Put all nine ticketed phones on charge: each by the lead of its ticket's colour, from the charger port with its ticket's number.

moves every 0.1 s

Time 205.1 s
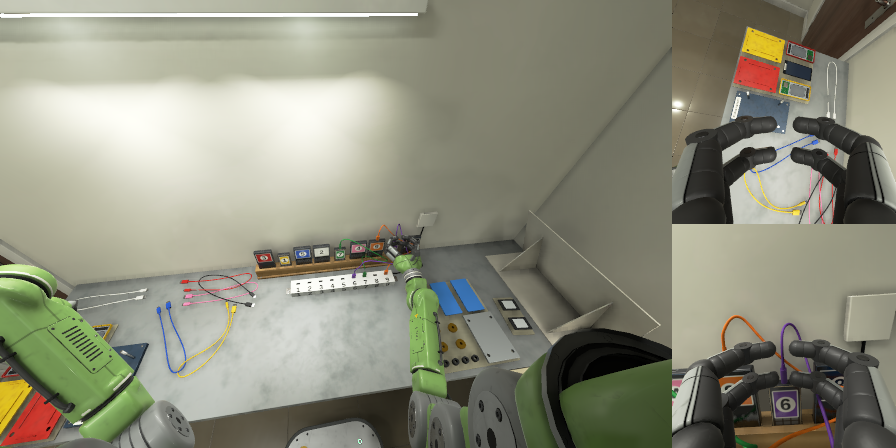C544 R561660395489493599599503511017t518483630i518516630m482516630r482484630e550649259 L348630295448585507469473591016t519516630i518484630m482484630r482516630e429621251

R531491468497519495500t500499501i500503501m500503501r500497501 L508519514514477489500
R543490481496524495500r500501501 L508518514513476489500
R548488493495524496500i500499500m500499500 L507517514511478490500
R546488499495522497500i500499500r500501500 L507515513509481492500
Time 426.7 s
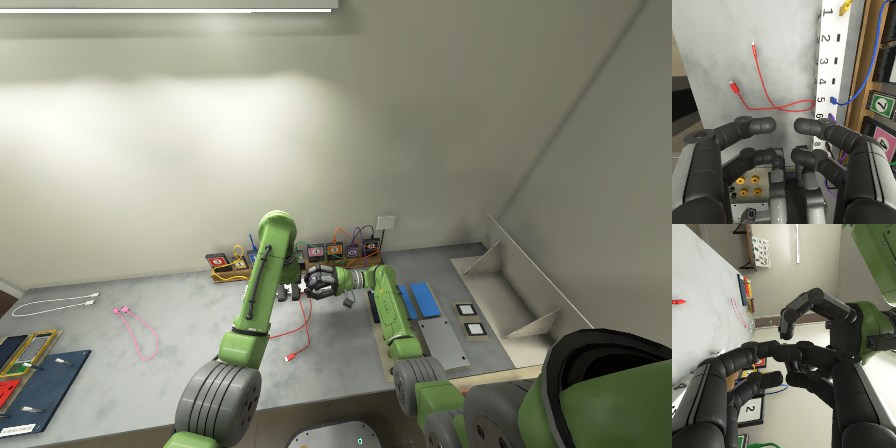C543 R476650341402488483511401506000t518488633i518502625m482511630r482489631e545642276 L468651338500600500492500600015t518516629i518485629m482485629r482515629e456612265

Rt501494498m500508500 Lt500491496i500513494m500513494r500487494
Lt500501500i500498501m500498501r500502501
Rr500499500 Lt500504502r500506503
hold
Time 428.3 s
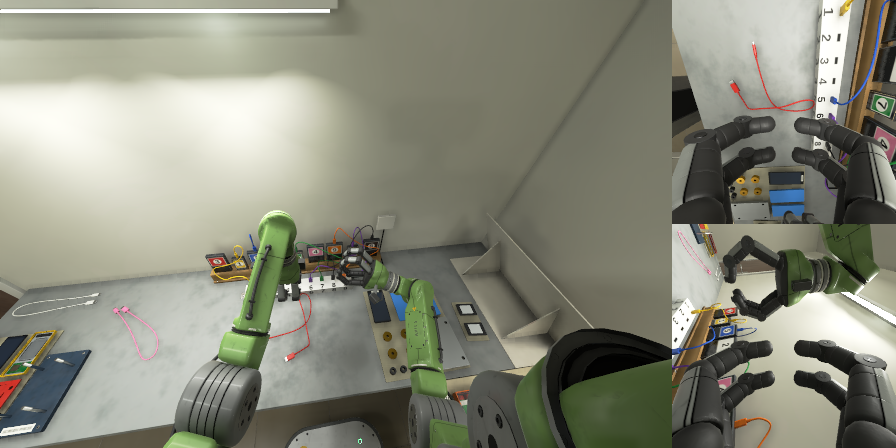C543 R504635354409473531529404502020t519482631i518518630m482518630r482482631e549644259 L468651338500600500492500600018t518517630i518483631m482484630r482517630e456612266

R533454530498528512500
R534456533498528512500
R536462536497528512500 L500500499500497500500
R538468539497529512500 L500501497501492500500
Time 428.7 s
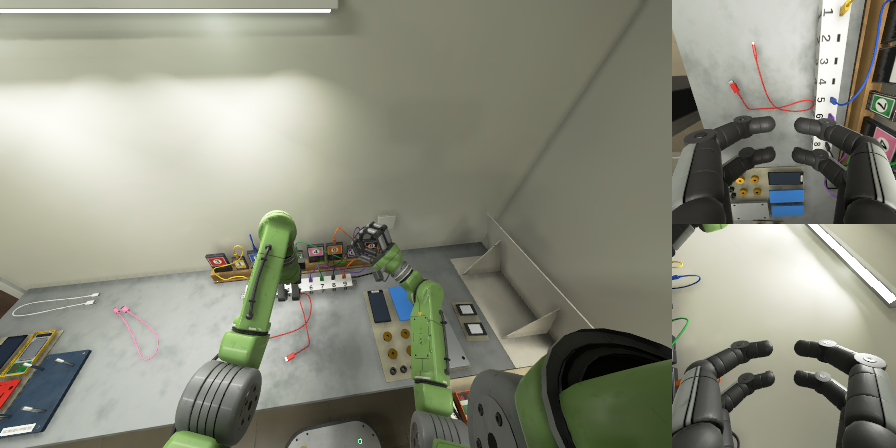C543 R519617368432462563543410492020t519482631i518518630m482518630r482482631e548643253 L468651338500600500491500600018t518517630i518483631m482484630r482517630e456612266

R541477538496530512500 L500503494502485500500
R543484535494530512500 L501505492502479499500
R545490529493529512500 L501506490502474499500
R546492523492529512500 L501506490502471499500e499506488
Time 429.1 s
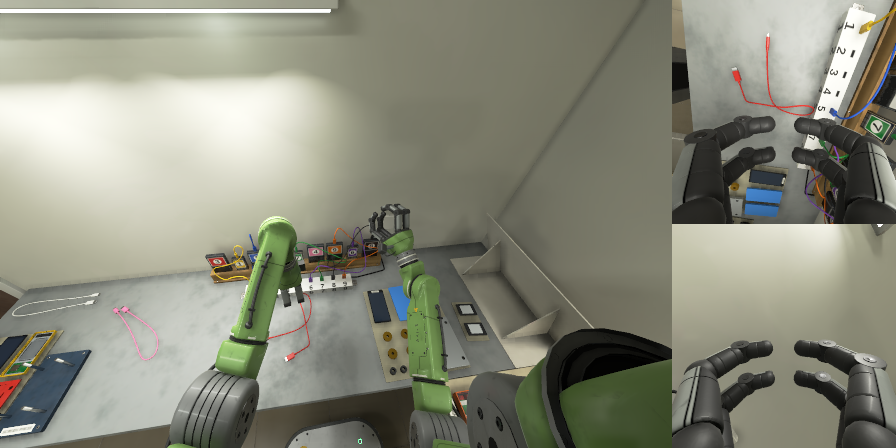C543 R538610384469460586551417479020t519482631i518518630m482518630r482482631e548643254 L468653336500600502464498593018t518517630i518483631m482484630r482517630e455613261

R547495516490529513500 L502506490502470499500e499508489
R548496509489528515500e499500500 L502507489501470499500e499508489
R547497502490526516500 L501507489501470499500e499508490
R546497495491526518500 L501507490501469499500
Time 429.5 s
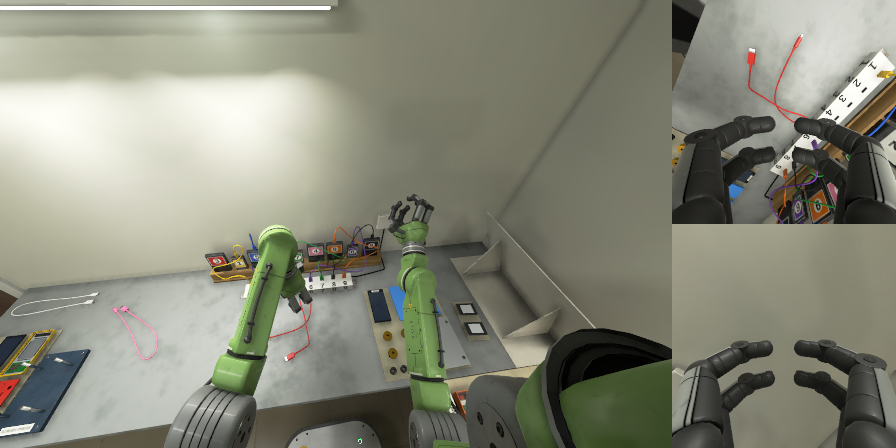C543 R559608389511471595557424470020t519482631i518518630m482518630r482482631e548642254 L469655332500600505428497570018t518517630i518483631m482484630r482517630e455615257

R545500490490525519500 L501507490501469499500
R543500486490524520500 L501506490501469499500
R531501487493518515500 L501505492501477499500
R515500492497510508500
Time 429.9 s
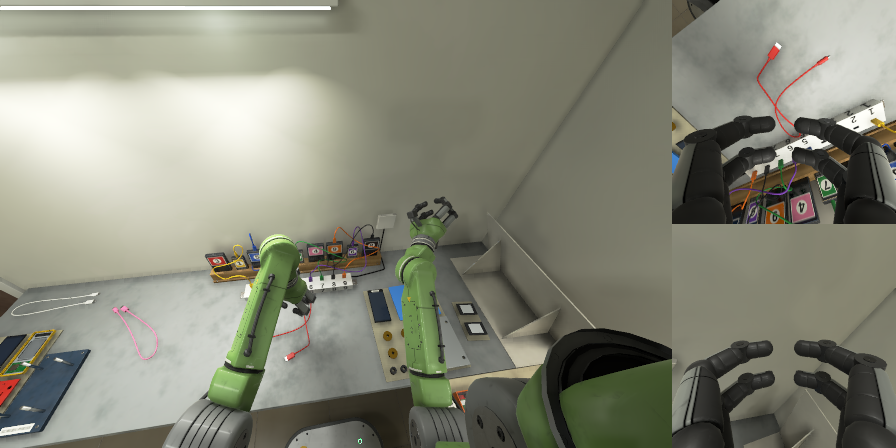C543 R577608385544489589564435460020t519482631i518518630m482518630r482482631e548639256 L469658329499600506406497535018t518517630i518483631m482484630r482517630e454615252

hold
L500499499500500500500
hold
hold
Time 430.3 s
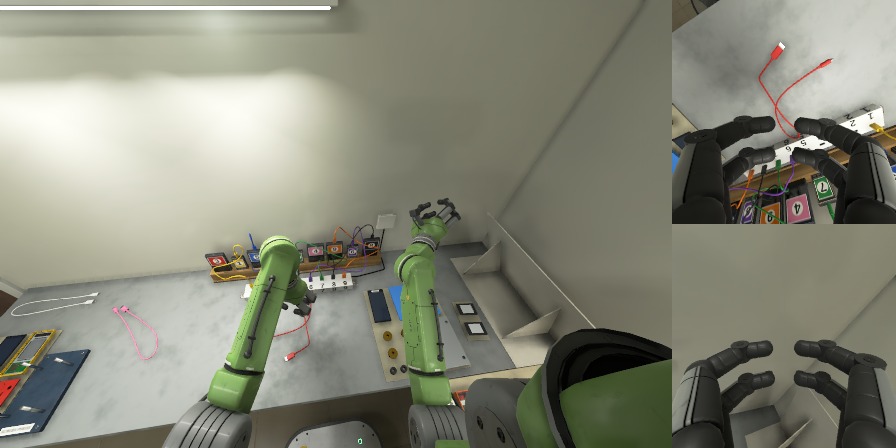C543 R578609384547491588564436458020t519482631i518518630m482518630r482482631e548638256 L470658328499600506406497533018t518517630i518483631m482484630r482517630e454615252

hold
hold
R499498499 L499500498
hold
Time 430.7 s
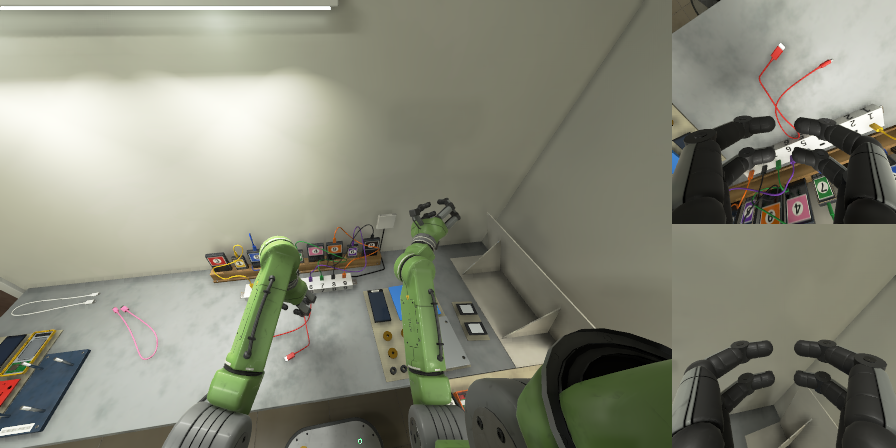C543 R578608384547491588564436458020t519482631i518518630m482518630r482482631e548638256 L470658328499600506406497533018t518517630i518483631m482484630r482517630e454615252

L499500499
hold
R500499498
R504499496499502502500 L500500498500497500500
R518499488496509509500 L501502495501487499500e500506496
